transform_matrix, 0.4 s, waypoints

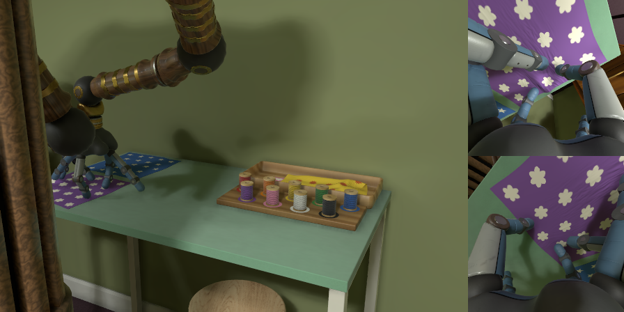R 502 304 799, 0 0 -100, 99 14 0, 67, tips 0 -46 179, 145 0 157, 0 40 180, -146 0 157. L 508 494 798, 0 0 -100, -99 -13 0, 58, tips 0 39 179, 146 0 158, -1 -38 179, -146 0 158. Base. Camera -404 -599 1232, 86 43 -27, 45 -89 0
right matrix: -0.141 0.990 0.003 0.502 0.990 0.141 0.004 0.304 0.004 0.004 -1.000 0.799; gripper: 0.067; thumb: 0.000 -0.046 0.179; index: 0.145 0.000 0.157; middle: 0.000 0.040 0.180; ring: -0.146 0.000 0.157
left matrix: 0.127 -0.992 -0.003 0.508 -0.992 -0.127 -0.003 0.494 0.002 0.003 -1.000 0.798; gripper: 0.058; thumb: 0.000 0.039 0.179; index: 0.146 0.000 0.158; middle: -0.001 -0.038 0.179; ring: -0.146 0.000 0.158
base: 0.000 0.000 0.000

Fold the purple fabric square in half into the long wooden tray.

right matrix: -0.149 0.989 0.002 0.500 0.989 0.149 -0.002 0.303 -0.002 0.002 -1.000 0.795; gripper: 0.058; thumb: 0.000 -0.045 0.179; index: 0.146 0.000 0.157; middle: 0.000 0.032 0.179; ring: -0.147 0.000 0.157
left matrix: 0.127 -0.992 -0.001 0.508 -0.992 -0.127 -0.003 0.494 0.003 0.001 -1.000 0.795; gripper: 0.043; thumb: 0.000 0.031 0.179; index: 0.146 0.000 0.157; middle: -0.001 -0.031 0.179; ring: -0.146 0.000 0.157
